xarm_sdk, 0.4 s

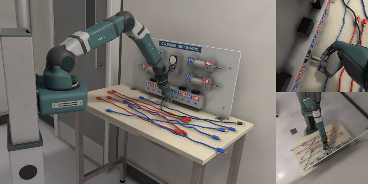R 700 222 885, 28 69 -67, 24 -73 -64, 0, tips 14 36 106, 19 51 108, 7 45 62. Base. Camera -113 -1030 1396, 42 85 -31, 90 -43 5
arm.set_servo_cartesian([699.9, 222.2, 885.5, -136.4, -21.5, -0.9])
arm.set_gripper_position(0)
arm.move_thumb(13.9, 36.0, 105.8)
arm.move_index(19.1, 51.4, 108.0)
arm.move_middle(6.6, 45.4, 62.2)
base.move(0.0, 0.0, 0.0)

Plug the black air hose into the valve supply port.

arm.set_servo_cartesian([708.5, 226.3, 888.2, -136.3, -21.9, -0.9])
arm.move_thumb(21.5, 60.8, 89.1)
arm.move_index(25.2, 27.9, 88.2)
arm.move_middle(6.6, 45.4, 62.3)
base.move(0.1, 0.0, 0.0)
